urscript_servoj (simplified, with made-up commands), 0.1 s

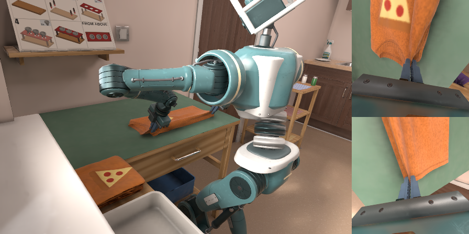R joints 93 52 -125 137 36 -69 10, 373 -188 35, 47 1 -89, 89 1 47, 4. L joints 89 66 -123 139 34 -67 0, 365 240 36, 47 2 -88, -88 -1 -47, 4. Torso joints 352. Base. Camera -426 796 516, 69 -61 -39, -64 -77 7
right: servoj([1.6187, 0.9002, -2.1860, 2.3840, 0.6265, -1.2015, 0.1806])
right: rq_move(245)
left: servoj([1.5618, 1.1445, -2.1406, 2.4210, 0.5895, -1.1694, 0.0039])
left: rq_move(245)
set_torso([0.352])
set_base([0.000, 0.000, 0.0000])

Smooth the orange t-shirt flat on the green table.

right: servoj([1.6120, 0.8996, -2.1885, 2.3861, 0.6166, -1.2039, 0.1872])
right: rq_move(241)
left: servoj([1.5506, 1.1452, -2.1457, 2.4228, 0.5705, -1.1684, 0.0121])
left: rq_move(255)
